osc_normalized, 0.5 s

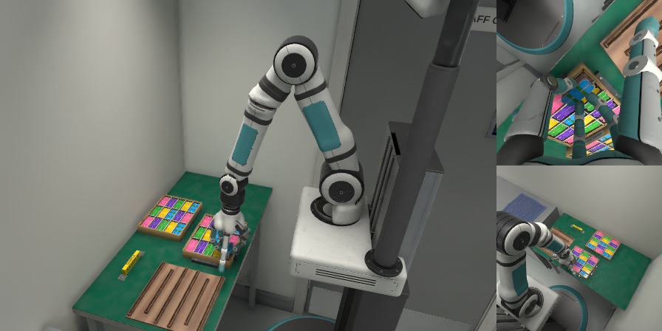R 382 19 52, 6 6 -100, 98 -19 4, 28, tips 0 -22 147, 107 -35 134, 11 16 147, -14 20 146, -107 -34 135. Base. Camera 144 918 917, 17 -84 -51, -97 -22 4

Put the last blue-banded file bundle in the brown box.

[0.003, -0.002, -0.062, 0.000, 0.000, 0.000, 0.69, 0.000, 0.000, 0.000, 0.000, 0.000, 0.000, 0.000, 0.000, 0.000, 0.000, 0.000, 0.000, 0.000, 0.000, 0.000, 0.000, 0.000, 0.000]
